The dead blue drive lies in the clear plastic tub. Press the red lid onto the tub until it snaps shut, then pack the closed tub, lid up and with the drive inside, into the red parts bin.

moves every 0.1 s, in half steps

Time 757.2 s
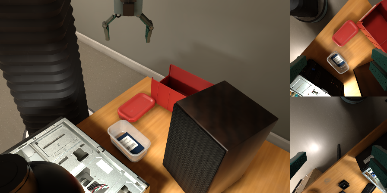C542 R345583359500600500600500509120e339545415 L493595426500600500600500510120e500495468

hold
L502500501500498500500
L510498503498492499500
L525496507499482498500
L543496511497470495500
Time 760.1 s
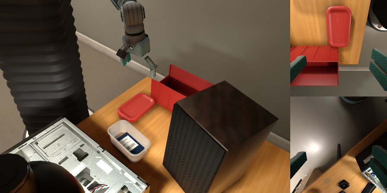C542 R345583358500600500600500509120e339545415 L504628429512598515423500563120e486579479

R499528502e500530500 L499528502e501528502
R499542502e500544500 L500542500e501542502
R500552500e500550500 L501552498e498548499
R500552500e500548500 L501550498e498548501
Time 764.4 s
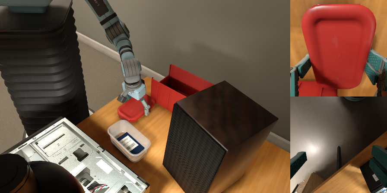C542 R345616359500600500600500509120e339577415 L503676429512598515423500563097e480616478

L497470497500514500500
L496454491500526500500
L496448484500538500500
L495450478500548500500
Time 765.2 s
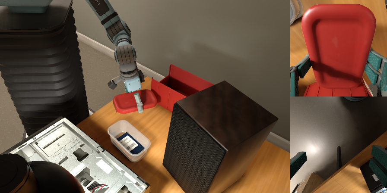C542 R345616359500600500600500509120e339577415 L502661420518598506469500595097e481615475

L495486455500558500500
L495488449500558500500
L493488440498558499500
L491490431498558499500
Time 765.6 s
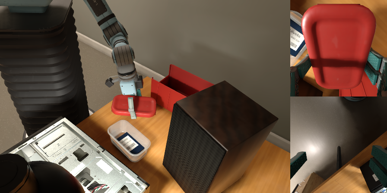C542 R345616359500600500600500509120e339577415 L501658410519598499511499599097e478614468

L489494425498556499500
L487494416498556499500
L487494410498556499500
L486494411498552499500
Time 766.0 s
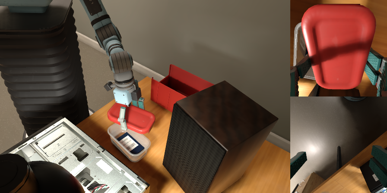C542 R345616359500600500600500509120e339577415 L498657393516598492549499587097e472609455

L488494422496546499500
L491496440497536497500
L494496459497524497500
L497498479498512499500
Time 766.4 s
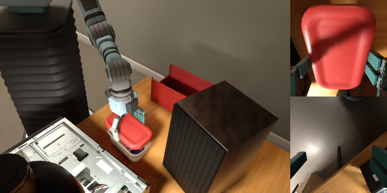C542 R345616358500600500600500509120e339577415 L496657380514598487570499571097e469602444

L498498493
hold
hold
L500510500495500497500
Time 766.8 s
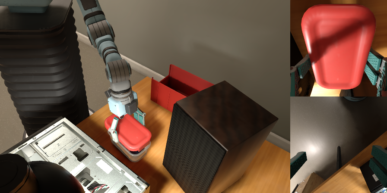C542 R345616359500600500600500509120e339577415 L496657379513598487572500570097e468601444

L500518500491500494500
L500522500491500494500
L500518500495500495500
L500514500
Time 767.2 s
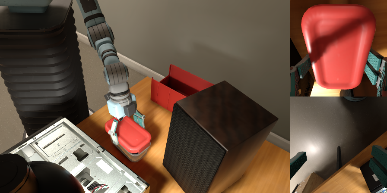C542 R345616359500600500600500509120e339577415 L496660379517597482572500570097e467605447

L500510500
L503506497
L506502493
L505502495508500502500
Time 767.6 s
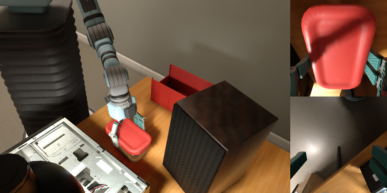C542 R345616358500600500600500509120e339577415 L497662378517597482572500570097e467604446

L503504497516500500500
L500506500515500498500
L498506501510500494500
L499504502505500495500
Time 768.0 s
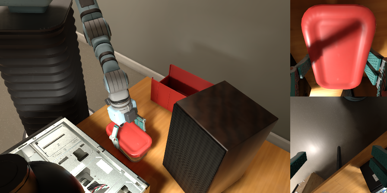C542 R345616358500600500600500509120e339577415 L497663378518598491572493569097e466596439

L503502505
L505500505
L505500505
L503504503495498505500
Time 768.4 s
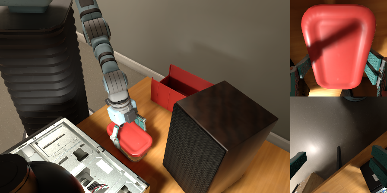C542 R345616359500600500600500509120e339577415 L498664379519598492572492569097e466597439

L501506502491498510500
L500508500491500510500
L500506500494502507500
hold
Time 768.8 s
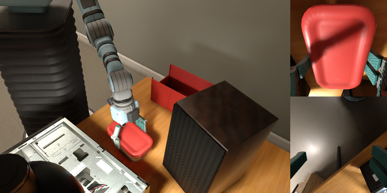C542 R345616359500600500600500509120e339577415 L498665379514598487572499570097e468599442

L500500500498500501500
hold
hold
L500500500500500500509
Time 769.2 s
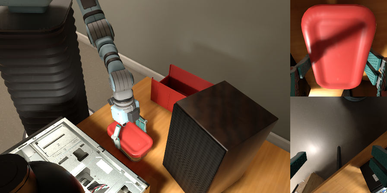C542 R345616358500600500600500509120e339577415 L498665379513598486572501570097e468599442

hold
hold
L498500499500500500504
hold
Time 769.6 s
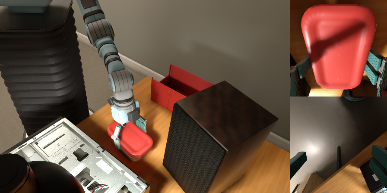C542 R345616359500600500600500509120e339577415 L498666379513598486572501570097e468599442

L500502500
hold
hold
L499506502
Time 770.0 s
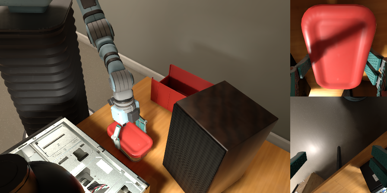C542 R344616359500600500600500509120e339577415 L498666379513598485572501570097e468599442

L500510500
L500514500
L500520500
L500522500
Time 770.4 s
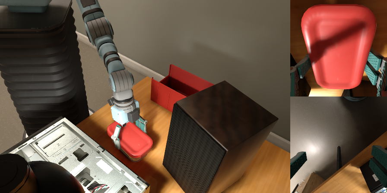C542 R344615359500600500600500509120e339577415 L498666379513598485572501570097e468598441

L502524501
hold
L502520501502500501500
L500512500
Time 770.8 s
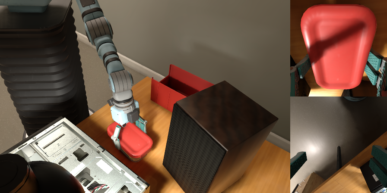C542 R344615359500600500600500509120e339577415 L498666379514598485572500570097e468598441

L500506500
L500504500
L499504502
hold
hold
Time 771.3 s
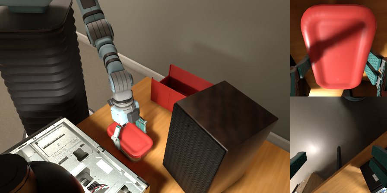C542 R344616359500600500600500509120e339577415 L498666379514598485572500570097e468599442

L505492505
L511478511
L525458523
L536444536500498500500
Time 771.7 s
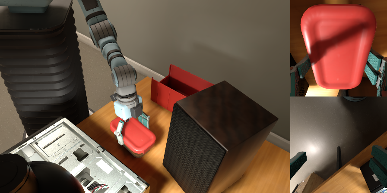C542 R345616358500600500600500509120e339577415 L501660382514598486572500570097e470601445

L548432552
L556432563502496501500
L562434570502496501500
L563438573502494501500
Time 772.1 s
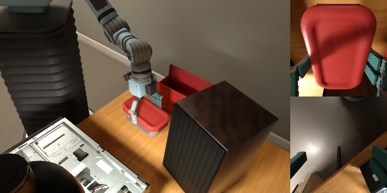C542 R345616359500600500600500509120e339577415 L513647394514598485570501571097e482603456

L563440573
L563440573502496501500
L563442573502496501500
L567444576502494501500
